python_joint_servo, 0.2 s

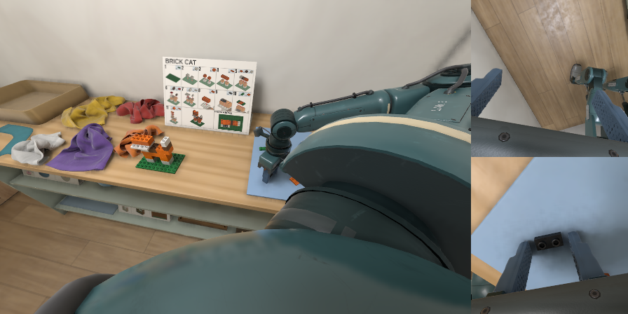R joints 62 102 -84 139 77 -72 35, 244 -375 23, 0 -1 -100, 7 -100 1, 46. L joints 19 103 -5 107 106 -99 16, 336 469 225, 0 0 -100, 0 -100 0, 110. Torso joints 351. Base. Head -44 46. Camera 87 -56 460, 50 -48 -72, -69 -72 0
right.servo_j([1.090, 1.779, -1.473, 2.419, 1.342, -1.259, 0.612])
right.gripper.move(0.046)
left.servo_j([0.325, 1.802, -0.086, 1.872, 1.857, -1.735, 0.276])
left.gripper.move(0.110)
torso.move(0.351)
base.move(0.000, 0.000, 0.000)
head.move(-0.767, 0.806)

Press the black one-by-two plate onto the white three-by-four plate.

right.gripper.move(0.006)
head.move(-0.765, 0.806)
